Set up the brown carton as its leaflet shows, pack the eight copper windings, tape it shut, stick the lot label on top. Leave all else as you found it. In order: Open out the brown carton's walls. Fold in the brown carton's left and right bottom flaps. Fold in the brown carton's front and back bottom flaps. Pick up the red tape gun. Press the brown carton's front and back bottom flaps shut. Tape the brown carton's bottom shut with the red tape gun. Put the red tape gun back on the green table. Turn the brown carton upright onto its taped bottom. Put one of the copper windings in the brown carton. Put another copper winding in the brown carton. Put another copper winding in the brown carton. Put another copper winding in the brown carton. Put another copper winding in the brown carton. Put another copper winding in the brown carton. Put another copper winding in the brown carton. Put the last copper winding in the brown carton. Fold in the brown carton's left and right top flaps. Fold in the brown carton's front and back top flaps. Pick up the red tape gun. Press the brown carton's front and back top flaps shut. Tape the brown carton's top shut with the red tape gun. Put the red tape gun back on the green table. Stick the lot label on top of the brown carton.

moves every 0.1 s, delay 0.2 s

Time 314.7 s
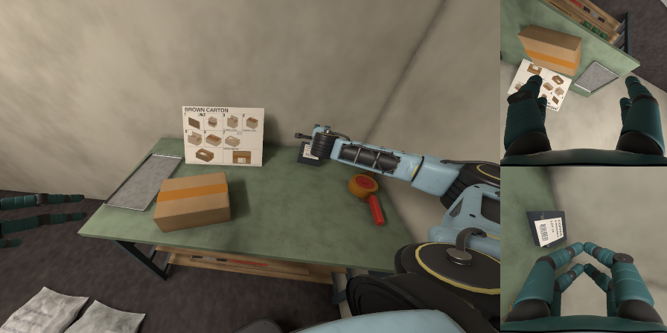C543 R570599402529540587512408538005t518489631i519510631m481510631r481490631e606563300 L400575292507583555408526471112t519566631i519434631m481434631r481566631e379554191 E477543

R505533509
R504533508502500500500t500498500m500504500r500496500
R504533508m500501500r500499500
R504533509502500499500e488513509
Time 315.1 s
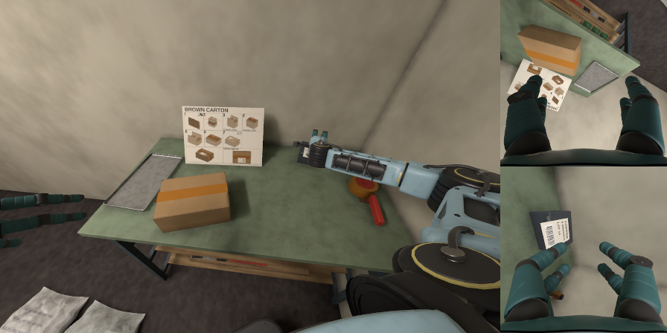C543 R571610405530538587512408536047t518468631i519531631m481531631r481469631e604568302 L400575292507583555408526471112t519566631i519434631m481434631r481566631e379554191 E477543

R504531509t500501500m500499500r500501500
R504526508i500499500
R503520505501500500500
R502512502
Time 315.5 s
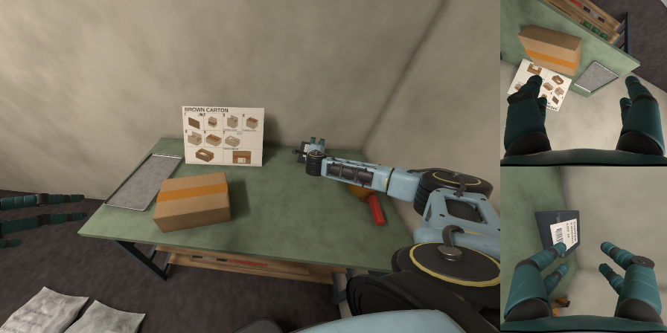C543 R573621409530536588512407535047t518468631i519532631m481532631r481468631e600572305 L400575292507583555408526471112t519566631i519434631m481434631r481566631e379554191 E477543

hold
hold
hold
hold
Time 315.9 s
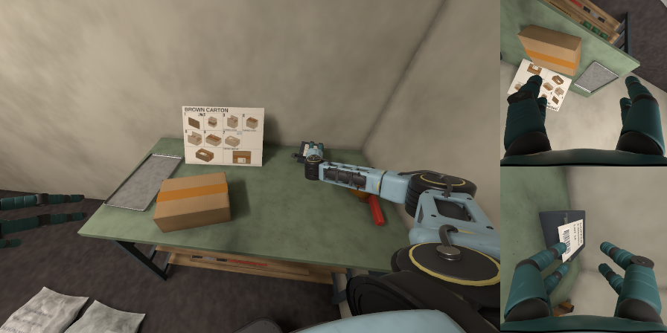C543 R573625410530536588512407534046t518469631i519531631m481531631r481469631e599574305 L400575292507583555408526471112t519566631i519434631m481434631r481566631e379554191 E477543

hold
R500509500501500500500t500505500i500495500m500495500r500505500
R500519500502500499500
R500528500503500499500t500505500i500495500m500495500r500505500
R501529500503500499500t500505500i500495500m500494500r500506500
R502527504503500499500t500505500i500495500m500494500r500506500
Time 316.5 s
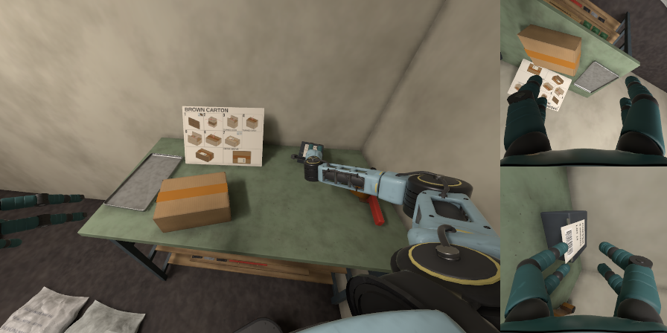C543 R573629410531535589511406533038t518473631i519528631m481528631r481472631e597577306 L400575292507583555408526471112t519566631i519434631m481434631r481566631e379554191 E477543

R504522510t500505500i500495500m500494500r500506500
R507515517502500499500t500505500i500495500m500494500r500506500
R508508521t500505500i500495500m500494500r500506500
R507503516t500505500i500495500m500494500r500506500
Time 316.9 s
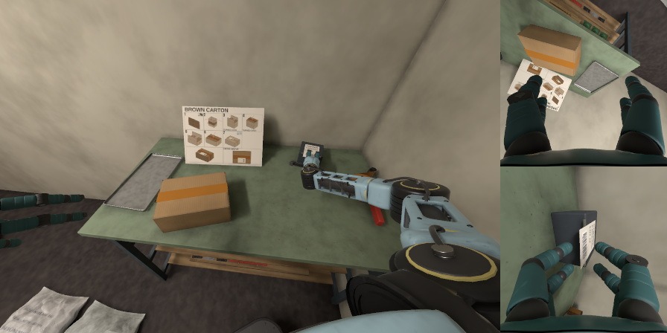C543 R574638413531531590510405530028t518478631i519522631m481522631r481478631e591582308 L400575292507583555408526471112t519566631i519434631m481434631r481566631e379554191 E477543

Rt500505500i500495500m500494500r500506500
Rt500505500i500495500m500494500r500506500
Rt500505500i500495500m500494500r500506500
Rt500505500i500495500m500494500r500506500
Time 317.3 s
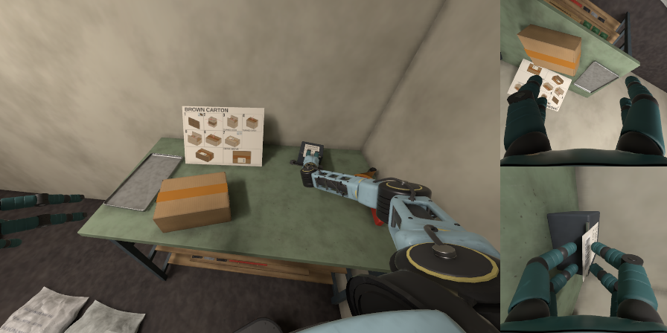C543 R576640418531531590510405529016t518484631i519517631m481515631r481485631e588584309 L400575292507583555408526471112t519566631i519434631m481434631r481566631e379554191 E477543

Rt500505500i500495500m500494500r500506500
R500499500t500505500i500495500m500494500r500506500
Rt500506500i500495500m500495500r500505500
Ri500495500m500500499
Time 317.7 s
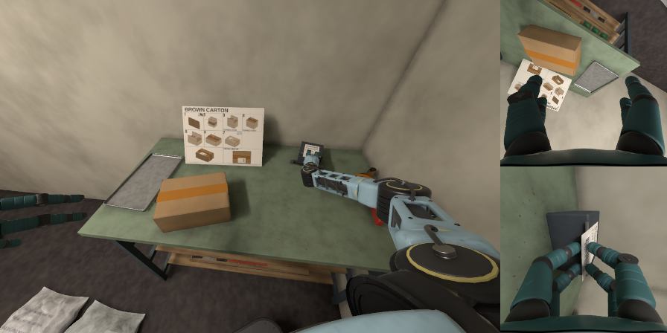C543 R576640418531531590510405529005t518490631i519511631m481509632r481491631e588584309 L400575292507583555408526471112t519566631i519434631m481434631r481566631e379554191 E477543

Rt500502500m500497499r500502499
Rt500503498i500494498m500492497r500507497
Rt500506496i500490494m500486494r500511494
Rt500509495i500487493m500484493r500514493
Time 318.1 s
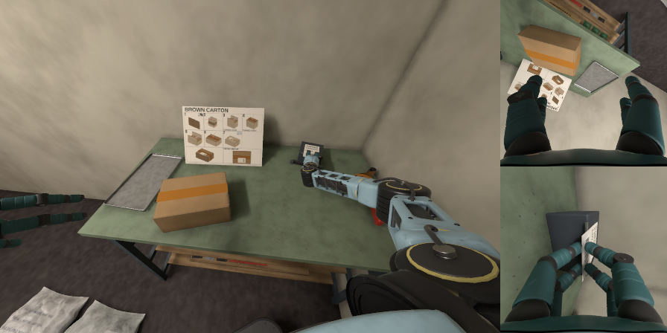C543 R576639418531531590510405529000t518493632i519509632m481509632r481494632e588584309 L400575292507583555408526471112t519566631i519434631m481434631r481566631e379554191 E477543

R500497498m500485493
R498482494
R497465490
R495451486t500507497
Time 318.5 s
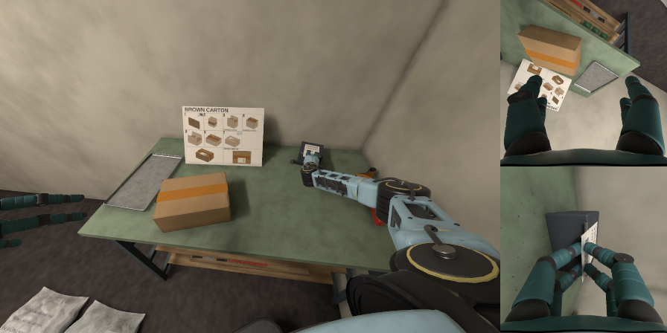C543 R576639418531530590510405529000t518494631i519507631m481507632r481495631e589583309 L400575292507583555408526471112t519566631i519434631m481434631r481566631e379554191 E477543

R496443486e525471492
R496442488500500500500
R497443489499500500500
R496445487497500501500
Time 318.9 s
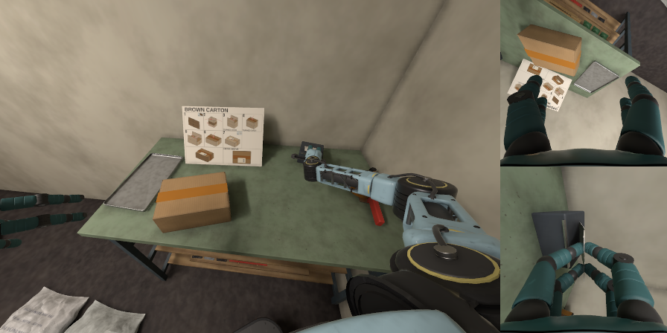C543 R575626415531531590510405529000t518495630i519507631m481507631r481495631e596577307 L400575292507583555408526471112t519566631i519434631m481434631r481566631e379553191 E477543

R495445484495500502500
R494445481493500503500
R494448480493500503500
R495463485494500502500
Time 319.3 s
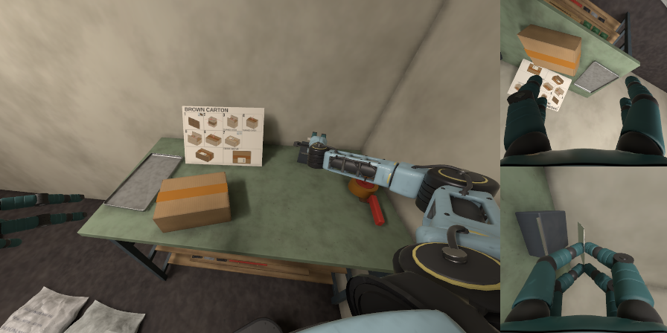C543 R573608410531534589511406532000t518495630i519507631m481507631r481495631e602568303 L400575292507583555408526471112t519566631i519434631m481434631r481566631e379554191 E477543

R497479492
R499493497
hold
hold
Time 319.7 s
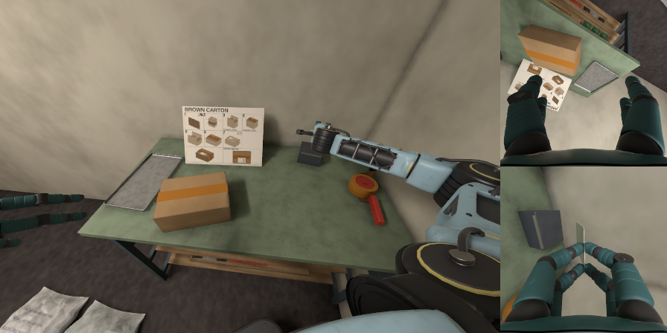C543 R572594406530541586513409539000t518495630i519507631m481507631r481495631e606562301 L400575292507583555408526471112t519566631i519434631m481434631r481566631e379554192 E477543

hold
hold
hold
hold
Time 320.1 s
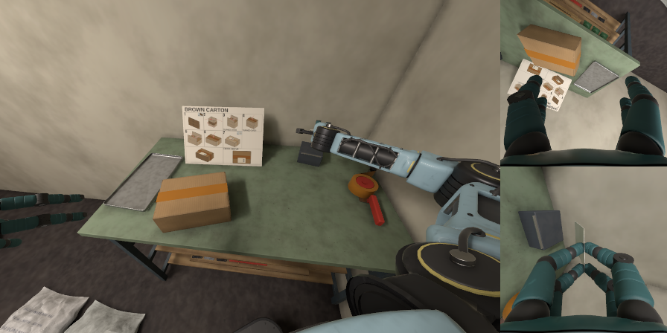C543 R572594405530541586513409539000t518495630i519507631m481507631r481495631e606562301 L400575292507583555408526471112t519566631i519434631m481434631r481566631e379554191 E477543

R500499499
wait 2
R481500488501489500500 L502504507498509503500t500488500i500512500m500512500r500488500e495507515
R462501478501479500500 L503508515496517506500e493513531
R446502469500470500500 L505511522495524508500t500489500m500511500r500489500
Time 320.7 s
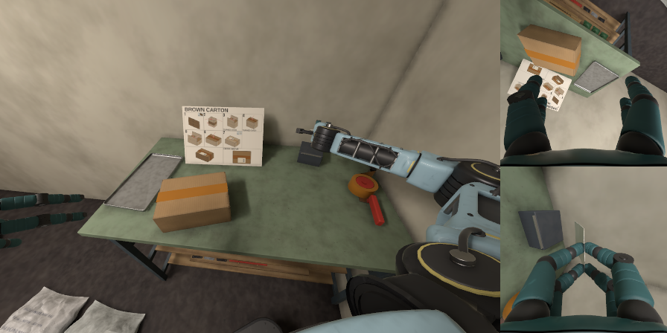C543 R571594405529541586513409539000t518495630i519507631m481507631r481495631e606562301 L400575292507583555408526472112t519566631i519434631m481434631r481566631e379554191 E477543

R441502468500468500500 L505512523495526509500t500489499i500510499m500510499r500490499
R440502467500467500500 L505512523495526509500t500489500i500510500m500511500r500489500
R440502467500466500500t500505497m500485492 L506511523495526509500t500489500i500511500m500511500r500489500
R441503467499466500500 L506511523495526509500t500488500i500511500m500511500r500488500
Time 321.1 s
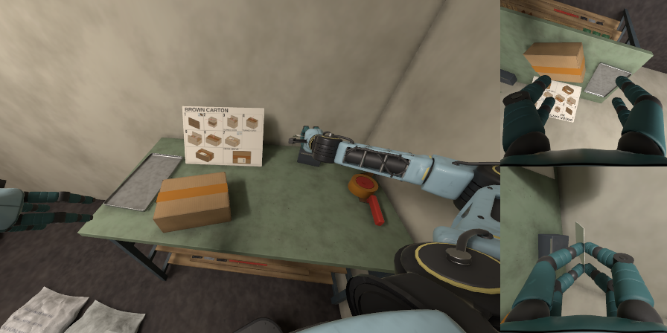C543 R551595395497540592498408540000t518495630i519507631m481507631r481495631e610559295 L402580300514588546401516500083t519548631i519450631m481450631r481550631e376560206 E477543

R440503468499466500500 L506511523495526509500t500488500i500511500m500511500r500489500
R440502468500466501500 L505512524495526509500t500488500i500511500m500511500r500489500
R440502469500466501500 L505512524495526509500t500488500i500511500m500511500r500488500
R440502468500466501500 L505512524495525509500t500488500i500512500m500512500r500488500
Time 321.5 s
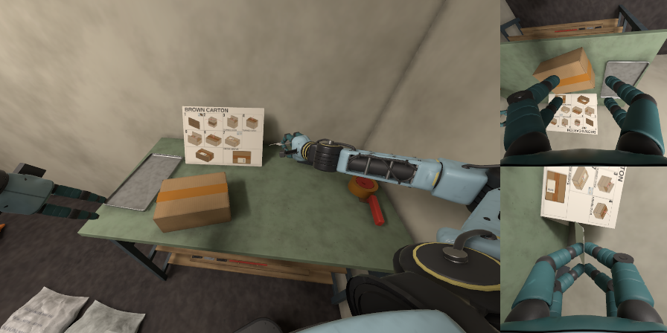C543 R531596384463541584483409537000t518495630i519507630m481507631r481495631e611558294 L404584308518592535405507529057t519534631i519462631m481462631r481538631e378564221 E477543

R440502469500466500500 L506512523495525509500t500489500i500512500m500512500r500488500
R439502469500466500500 L506511523495525510500t500495500i500513500m500512500r500488500
R439502469500465500500 L506512523495526510500t500496500i500506500m500506500r500494500
R438502469500466501500e480506526 L506512523495526509500i500506500m500505500r500495500
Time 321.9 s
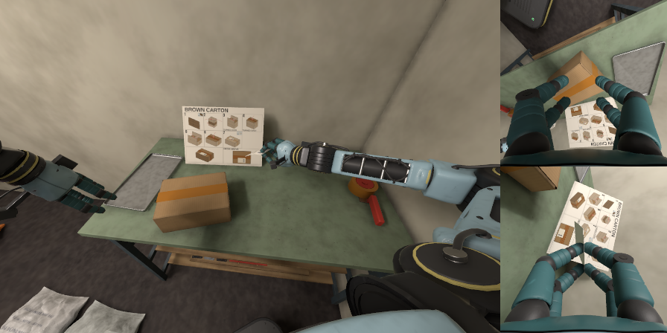C543 R513597375438541567472409530000t518495630i519507630m481507631r481495631e610560296 L405588315518595525415502553033t519522631i519473632m481473632r481526631e380565231 E477543

R438501469500466501500 L506512523495526509500t500494499i500506498m500507498r500494498
R438501470501467501500 L505512523495526509500t500499499i500502499m500502499r500498499
R438500469501466501500 L505511523496526509500t500501500i500501500m500501500r500499500
R437500468501466501500 L506511523496526509500t500502501
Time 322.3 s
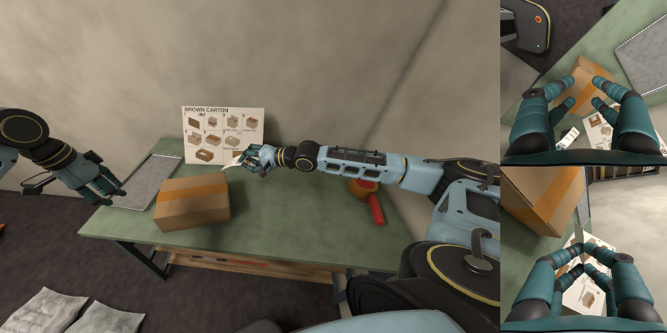C543 R492598364418542538462409518000t518495630i519507630m481507631r481495631e604562303 L407592323514598514436499576021t519518631i519481631m481481631r481519631e386564243 E477543

R437500468500466501500 L506512523496526509500
R437500468500466501500 L506512523495526510500
R441501470500468501500e439522526 L505511521496524509500
R458500478500477501500 L504507515497517507500
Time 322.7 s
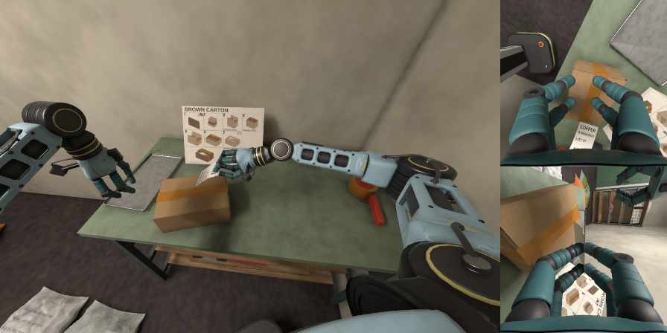C543 R471599354409541505459409502000t518495630i519507630m481506631r481495631e591569313 L409596331507600504462499593023t519520631i519481631m481480631r481519631e393562254 E477543

R477499487
Rt500505498i500490495r500513493
hold
L501499498501500500500
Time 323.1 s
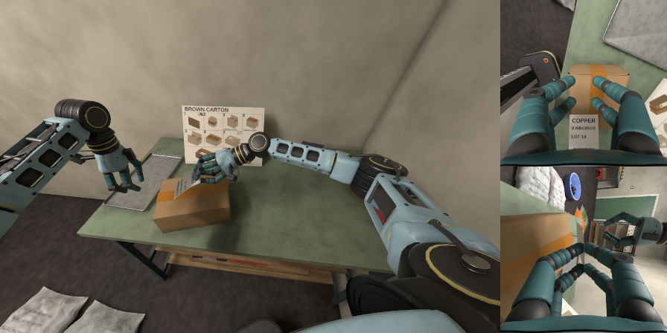C543 R458599346410540482460409492000t518495630i519507630m481507631r481495631e575574319 L410599336500600499480501598023t519520632i519481631m481480631r481519631e401560261 E477543

L500500499
hold
hold
R500501500 L500500499
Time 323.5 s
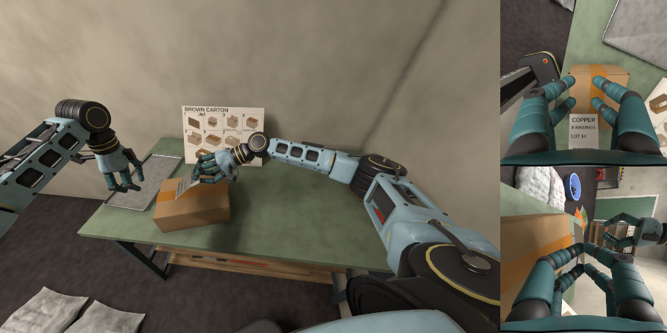C543 R458599346410540482460409492000t518495630i519507630m481506631r481495631e575574320 L410599336500600500480500598023t519520632i519481631m481480631r481519631e400560262 E477543

L500500499
hold
hold
L500499499
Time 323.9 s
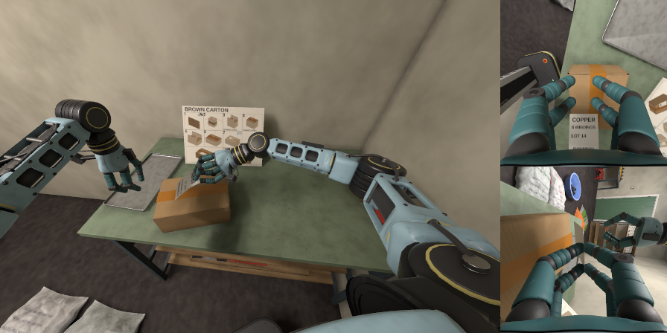C543 R458600347410540482460409492000t518495630i519507630m481506631r481495631e574575320 L410599336500600500480500598023t519520632i519481631m481480631r481519631e400560262 E477543

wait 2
R496512498501500498500 L510505500
R492525497501500496500 L520512502
R489536496501500494500 L527517504
R490537497501500494500 L528518504
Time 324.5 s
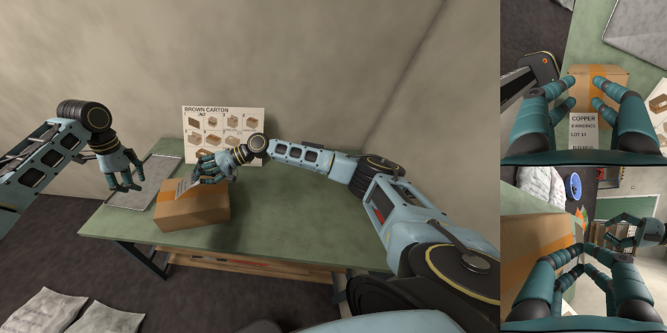C543 R457601347411541482460409491000t518495630i519507630m481506631r481495631e574575320 L411599337500600500480500598023t519520632i519481631m481480631r481519631e401560262 E477543

R493532497 L526517504
R497525497501500497500 L522516502
R501519499501501497500 L519514502e509503506
R504516499501501495500 L518514501
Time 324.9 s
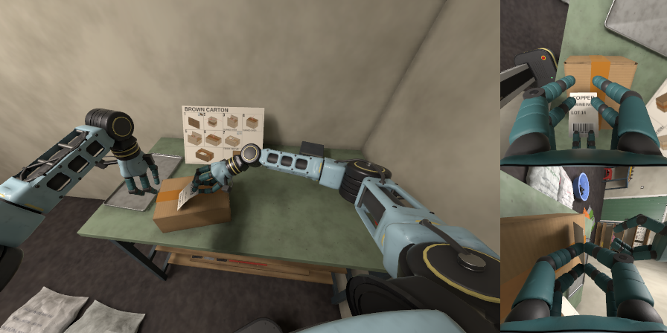C543 R454614346413547482454411491000t518495630i519507630m481506631r481495631e569578320 L420606339500600500480500598023t519520632i519481631m481480631r481519631e404563264 E477543

R506516500501500493500t500505499m500484492 L518514502
R507516500502500492500e496493504 L518514502
R506516501502500490500 L518514502
R506514501503500489500 L516513501
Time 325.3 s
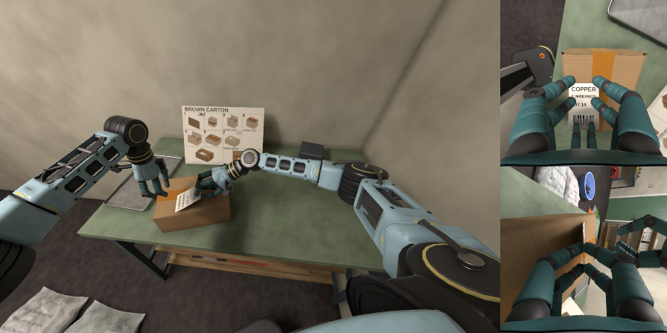C543 R455620346416552483449414490000t518495630i519507630m481506631r481495631e568579320 L426611340500600500480500598023t519520632i519481631m481480631r481519631e407564266 E477543

R504510500502500491500 L511509500
hold
L502501499
hold
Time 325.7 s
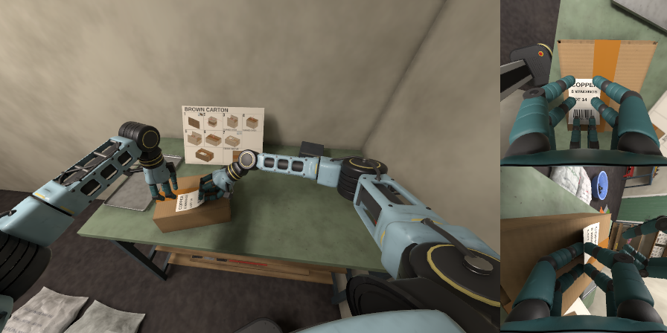C543 R457625347422561484441420488000t518495631i519507630m481506631r481495631e567576321 L431615341500600500480500598023t519520632i519481631m481480631r481519631e409566267 E477543

hold
hold
hold
R500499498
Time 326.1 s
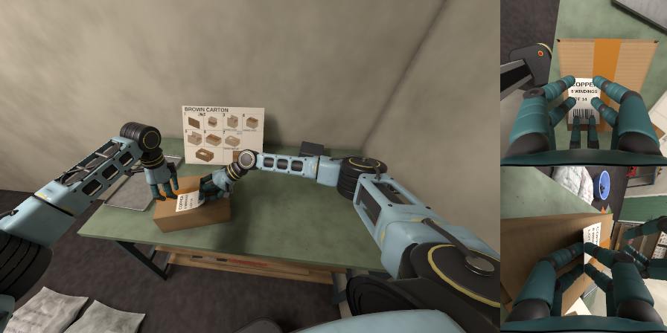C543 R457625347423561484440421488000t518495631i519507630m481506631r481495631e567576321 L431615341500600500480500598023t519520632i519481631m481480631r481519631e410567267 E477543

R500498497 L501499497
hold
hold
R501499497
hold
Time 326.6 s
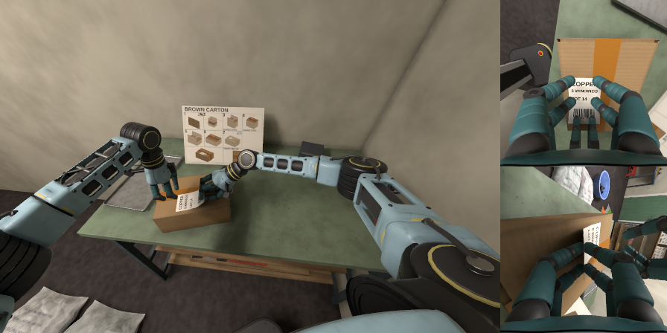C543 R457625346423561484440421488000t518495631i519507630m481506631r481495631e567576321 L432615341500600500480500598023t519520632i519481631m481480631r481519631e409567267 E477543

hold
Rt500504498i500492497m500488494r500510495 L504502499
Rt500501499i500497499m500496498r500504498 L508506500
Rt500499500i500501500m500501500r500499500 L512510502
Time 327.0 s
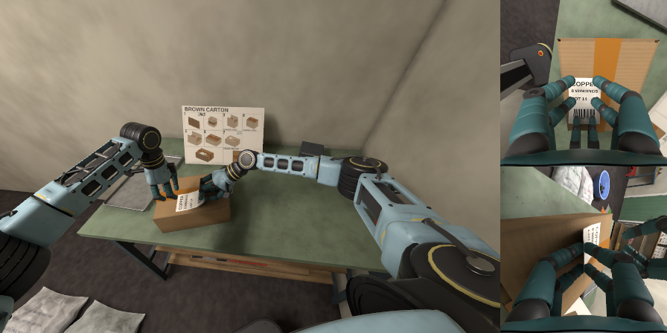C543 R457625346423561484440421488000t518495631i519507630m481506631r481495631e567576321 L432615340500600500480500598023t519520632i519481631m481480631r481519631e410567267 E477543

Rt500497500i500503500m500503500r500497500 L513511502
Rt500495500i500505500m500505500r500495500 L512511502
Rt500482500i500517500m500517500r500482500 L511512502
Rt501480499i500514500m500515499r500480499 L510513502
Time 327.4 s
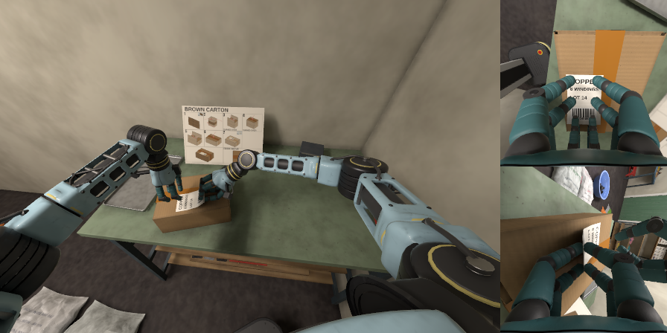C543 R457624346423561484440421488000t518493631i519509631m481508631r481493631e567576321 L435618342500600500480500598023t519520632i519481631m481480631r481519631e413568268 E477543

Rt501481499m500511500r500480499 L509514501
Rt501488499i500504500r500486498 L507515500
L505516500
Rt500502500i500491498m500490497r500507499 L503514499
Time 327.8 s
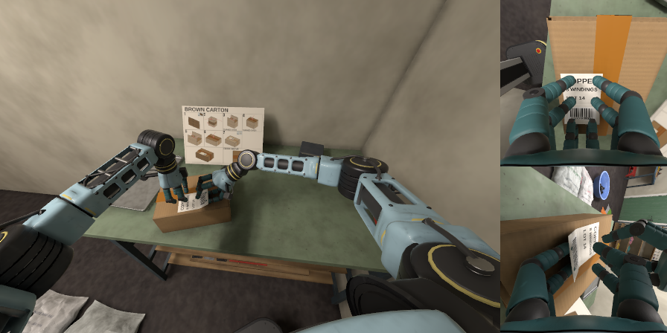C543 R457624346423561484440421488031t518475630i519522631m481522631r481476631e567576321 L438622343500600500480500598023t519520632i519481631m481480631r481519631e415569270 E477543

Rt500515497i500476491m500476490r500525494 L501512499
Rt500525492i500464481m500463480r500539484 L500510499
Rt500524491i500468481m500468481r500536483 L500508499
Rt500513496i500483491m500484492r500520491 L500506498
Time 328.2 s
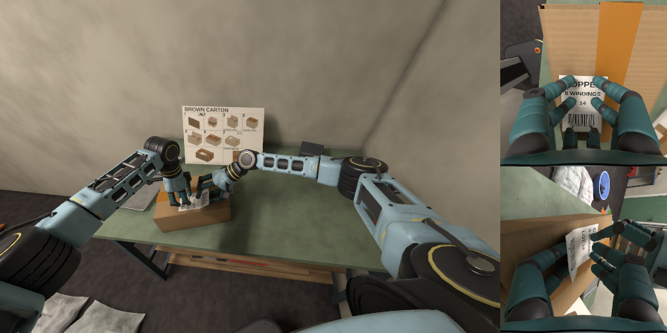C543 R457625346423561484440421488013t519480628i519510627m481510627r481483628e567576321 L439628343500600500480500598023t519520632i519481631m481480631r481519631e417572270 E477543

Rt500504501i500496500m500493499r500510498
R499499499t500498503i500503504m500501503r500502502
Rt500496502i500504503m500503502r500500501
Rt500495502i500505503m500504502r500498502
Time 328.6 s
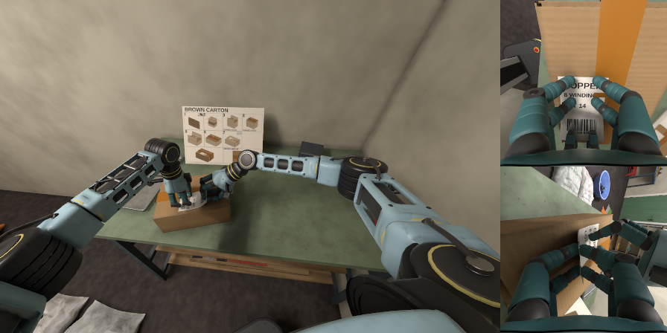C543 R457625347423562485440421488000t519489627i519501624m481502625r481490627e567576322 L439628344501600500480500598023t519520632i519481631m481481631r481519631e416572270 E477543

Rt500495502i500507503m500504502r500496502 Lr500501500
Ri500508503m500507503r500496501 Lt500500499
Rt500496501r500496501
Ri500505502m500506502r500496501
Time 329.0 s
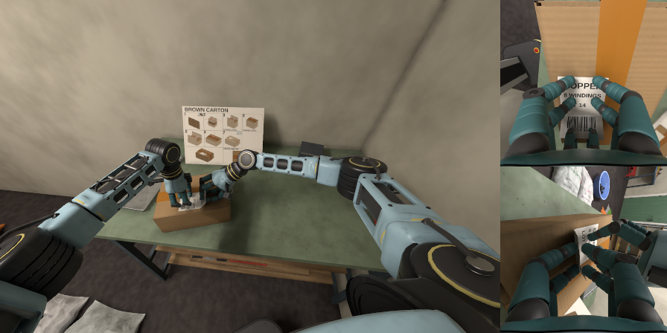C543 R457624347423561484440421488006t519484630i519507628m481506628r481486630e567576322 L439628344500600500480500598023t519520631i519481631m481481631r481519631e417572270 E477543

Rt500497500i500504501
Rt500498501m500503501r500497501 Li500499500
Rt500498501 Lt500500501m500499501
Ri500502501m500502501r500497501
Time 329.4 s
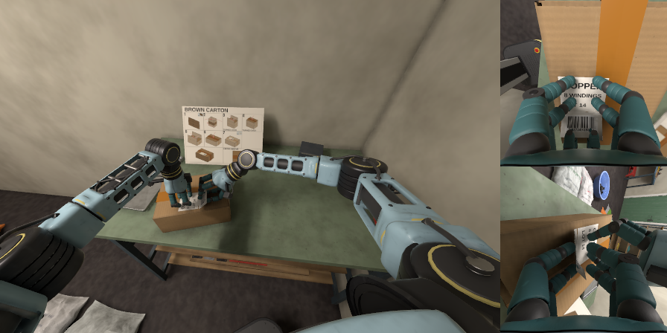C543 R457624347423561484440421488015t519481630i519513630m481512630r481484630e567576322 L439628344500600500480500598022t519519630i519481631m481481631r481520631e417572271 E477543

Lr500500501
L499499499
Rm500501500r500498500 L499490499m500499501
L500488499
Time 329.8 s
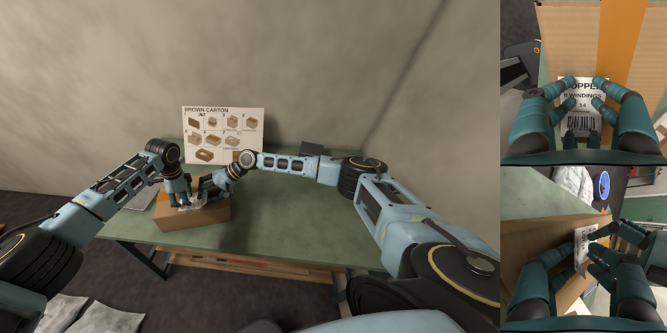C543 R457624347423561484440421488018t519480631i519515631m481514631r481482631e567576322 L439628344500600500481500598023t519519631i519481631m481481631r481520631e417572270 E477543

L501494499
Rr500499500 L502504498
L502512498m500501499r500500499
Rt500499500 L502511499
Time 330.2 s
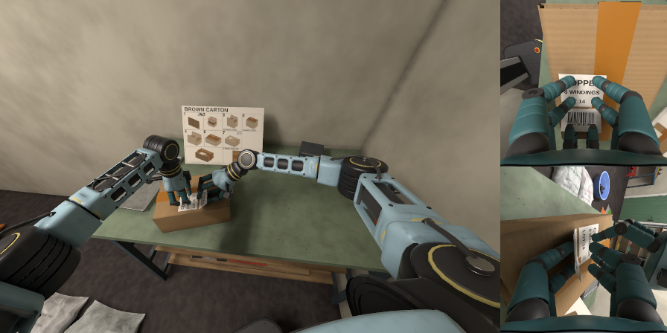C543 R457624346423561484440421488019t519480631i519515631m481514631r481481631e567576321 L440626343500600500480500598023t519520631i519480631m481480632r481520632e416571270 E477543

Rt500497500i500508500m500509500r500495500
hold
Rr500494501
Rr500495501
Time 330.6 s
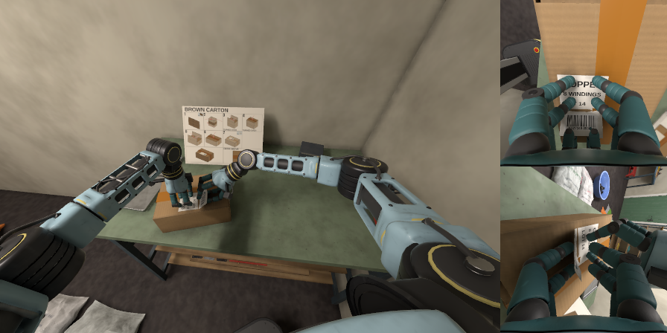C543 R457624347423561484440421488023t519478631i519518631m481518631r481480630e567576322 L440628344500600500480500598023t519519631i519480631m481480631r481520631e417572271 E477543

hold
Lm500500501
Li500500501
hold
